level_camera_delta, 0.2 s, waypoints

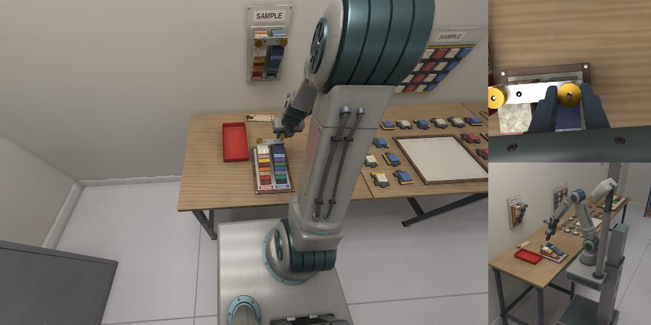R 163 574 527, -2 95 31, 100 0 6, 25. Base. Head -5 56. Camera 695, 0 83 56, 100 0 0

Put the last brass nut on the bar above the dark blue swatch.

R500506500500500500475 B500500500
